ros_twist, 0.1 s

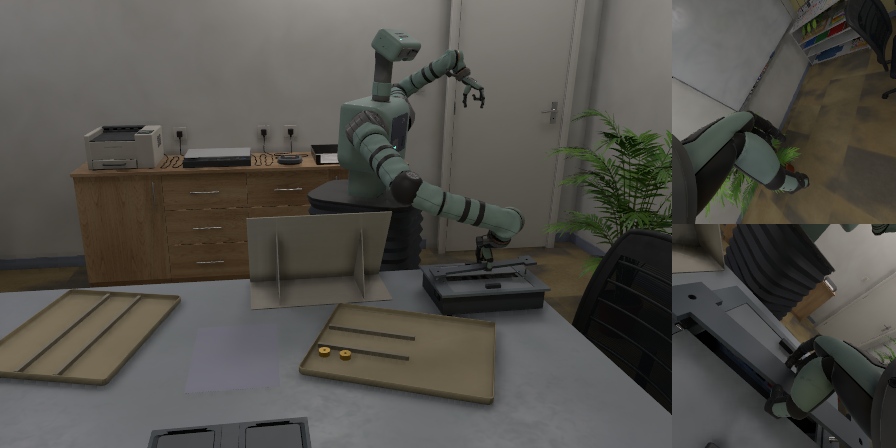R 443 -290 95, -3 -2 -100, -51 86 0, 15, tips 14 20 91, 14 57 91, 5 38 53. L 262 463 489, 0 0 -100, -100 0 0, 34, tips 12 -7 105, 12 -72 105, 5 -37 62. Base. Camera 632 -1883 742, -36 88 -31, 92 38 0

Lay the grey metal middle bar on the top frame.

right_twist: {linear: {x: -0.003, y: -0.004, z: -0.020}, angular: {x: -0.22, y: 0.16, z: 0.00}}
right_gripper: {position: 0.000}
right_thumb: {thumb_x: 0.000, thumb_y: 0.000, thumb_z: 0.000}
right_index: {index_x: 0.000, index_y: 0.000, index_z: 0.000}
right_middle: {middle_x: 0.000, middle_y: 0.000, middle_z: 0.000}
left_twist: {linear: {x: 0.000, y: 0.000, z: 0.000}, angular: {x: 0.00, y: 0.00, z: 0.00}}
left_gripper: {position: 0.034}
left_thumb: {thumb_x: 0.000, thumb_y: 0.000, thumb_z: 0.000}
left_index: {index_x: 0.000, index_y: 0.000, index_z: 0.000}
left_middle: {middle_x: 0.000, middle_y: 0.000, middle_z: 0.000}
cmd_vel: {linear: {x: 0.000, y: 0.000}, angular: {z: 0.00}}
